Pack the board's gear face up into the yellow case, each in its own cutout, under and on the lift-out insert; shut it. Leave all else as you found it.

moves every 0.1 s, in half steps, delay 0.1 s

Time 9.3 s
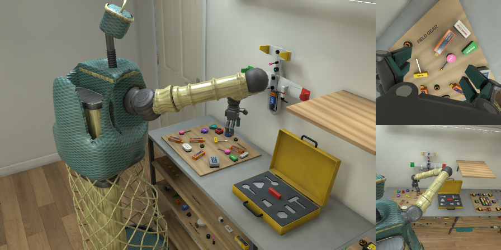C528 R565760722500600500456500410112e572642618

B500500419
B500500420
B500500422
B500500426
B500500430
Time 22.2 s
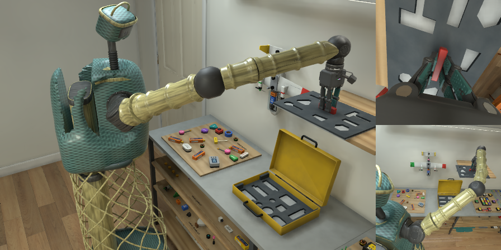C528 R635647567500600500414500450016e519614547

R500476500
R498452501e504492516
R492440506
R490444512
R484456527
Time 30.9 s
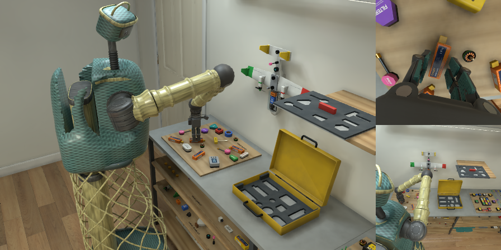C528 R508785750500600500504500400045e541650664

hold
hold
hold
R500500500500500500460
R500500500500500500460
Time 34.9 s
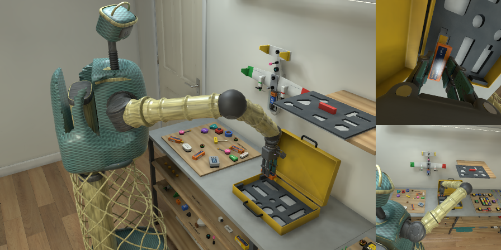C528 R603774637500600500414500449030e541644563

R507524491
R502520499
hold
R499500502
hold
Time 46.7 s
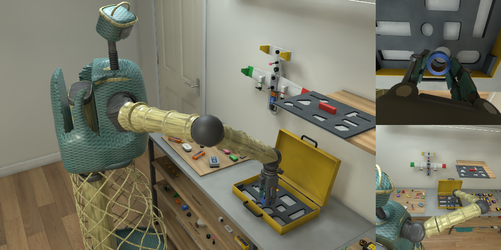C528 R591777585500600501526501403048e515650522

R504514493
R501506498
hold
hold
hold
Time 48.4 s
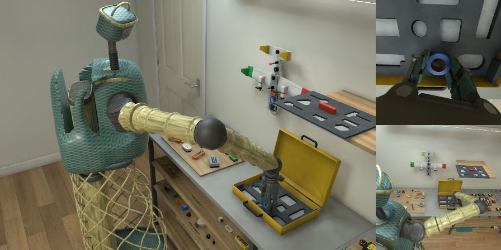C528 R592786584500600500526500404048e518654524

R499514502e504512501
R499506502
hold
hold
R499500502499500502539
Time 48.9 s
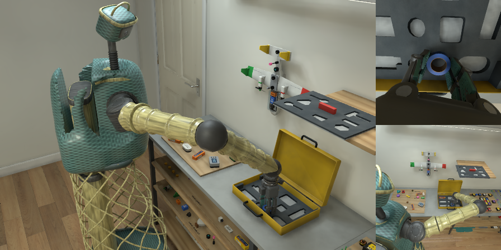C528 R592789584501600500526500404048e519656525

hold
hold
hold
hold
hold
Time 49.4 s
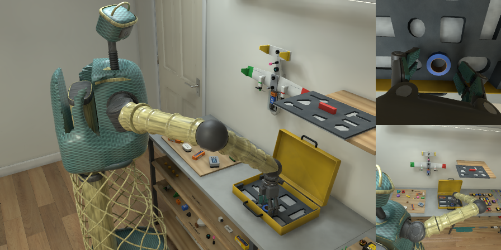C528 R592789584500600500526500404088e520656525

R500488500
R500470500
R496450505
R489436516e478474483
R484434529500502500500
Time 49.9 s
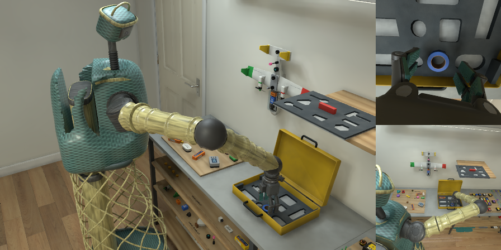C528 R592784584500600500526500404088e518653524

R476442541500504500500
R470454556
R461464572500504500500e508474517
R452474582500506500500e514478523
R446484589500506500500e522482531
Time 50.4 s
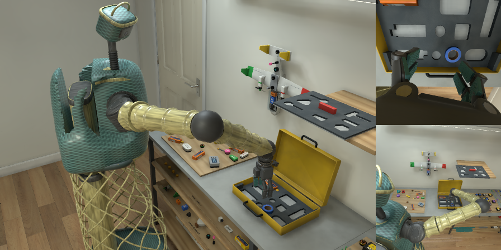C528 R585769597500600500524500403088e515645524

R445492592499504502500e528480539
R447496593499504502500e533480547
R449498594502506501500e535484552
R448500595502506501500e537486554
R446500597502504501500e539486561
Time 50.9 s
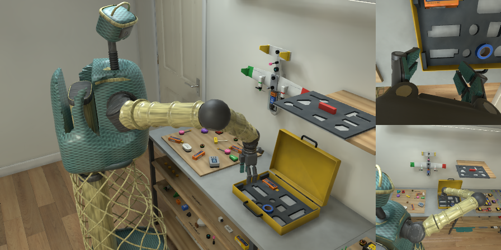C528 R570767621500600500519500402088e523640535

R444500594500504500500e538486565
R447498593500506500500e537488567
R447498593502506501500e536488571
R444500594502504501500e537490575
R446500595502504501500e535494581
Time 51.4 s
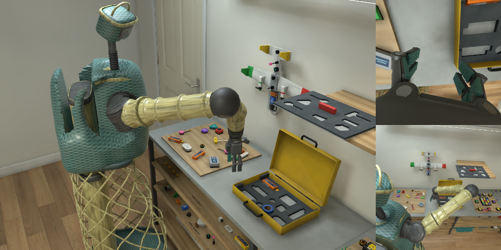C528 R555767646500600499514499401088e534636554

R447500591502506501500e532496584
R450500588e529498581
R452504580502504501500e526502576
R457506571502504501500e522506569
R464508561500504500500e520508562
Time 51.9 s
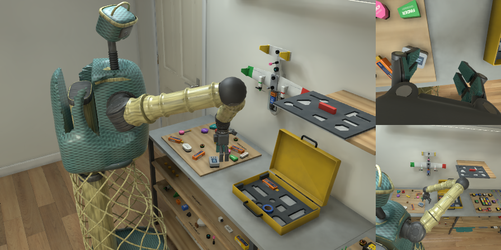C528 R541768670500600500509500400088e543634576

R468510553
R475512543
R480512534502502501500
R485514523
R492518514
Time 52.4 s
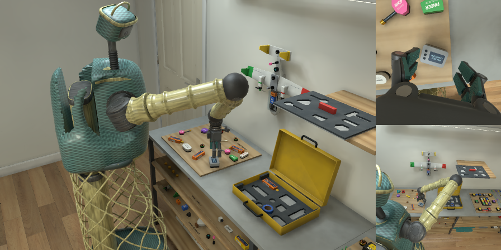C528 R534770683500600500507500400088e547636591

R496516507
hold
hold
hold
hold
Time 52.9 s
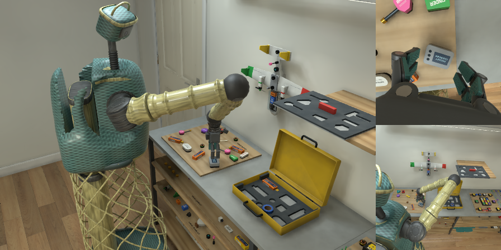C528 R532773685500600500506500400088e548638595

hold
R502500501
hold
R500500500
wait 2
R499522502500502500506e506518502
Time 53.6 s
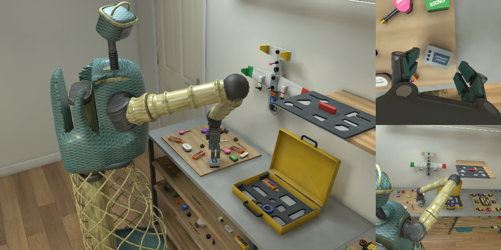C528 R533773685500600500506500400088e548638594

R498542501500504500500e511536513
R498552501e512538516
R500546500e510532515
R498538499e507528510
R500524500e505518505
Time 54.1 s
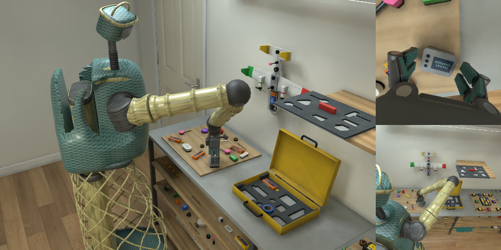C528 R532784685500600500505500400094e550645597

R500512500
hold
hold
hold
R500500500500500500460
R500500500500500500460
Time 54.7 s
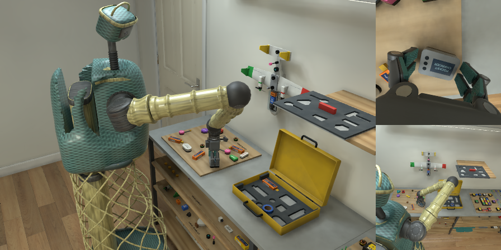C528 R532787685500600500505500400094e551648598

R500500500500500500460
R500500500500500500460
R500500500500500500490
R499500502500500500490
R500488500500500500490
R502470499
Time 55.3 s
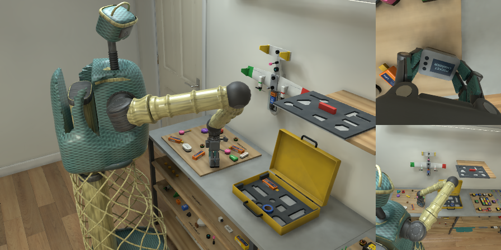C528 R533787685500600500505500400078e551648598

R508456492
R519454483500498500500e488470463
R532460469500494500500e486478453
R546468457500492500500e484482446
R557474445498490499500e483484437
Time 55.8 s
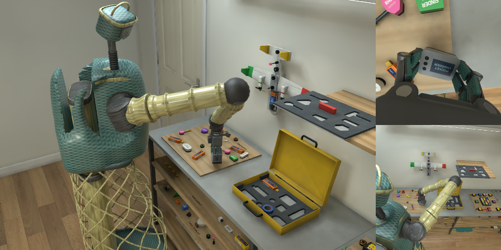C528 R537777681500600500507500400078e548641591

R567480438498490499500e480492430
R575486432500488500500
R576494428500488500500
R577498426498488499500e481508436
R578498429498488499500e482514439
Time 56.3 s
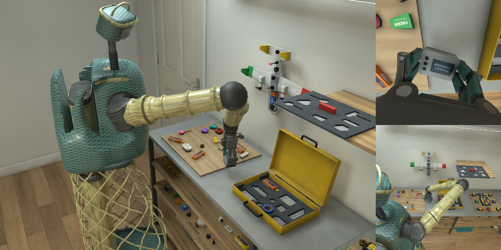C528 R555773664500600501517501401078e543639572

R576498428500488500500e481514443
R576498428500488500500e481512449
R576500428498488499500e483512456
R578500429499488498500e485516458
R576500428499488498500e486516463
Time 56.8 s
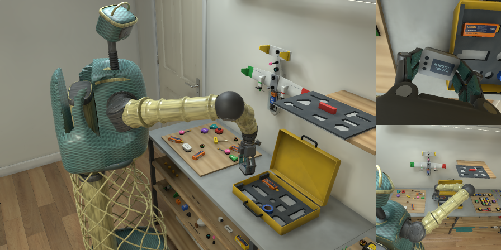C528 R576772645499600500528501404078e538643557

R576498430498488499500e488520468
R576498430498488499500e489518472
R578498431501488498500e492520477
R576500430501488498500e493522479
R571500433498488499500e496522484
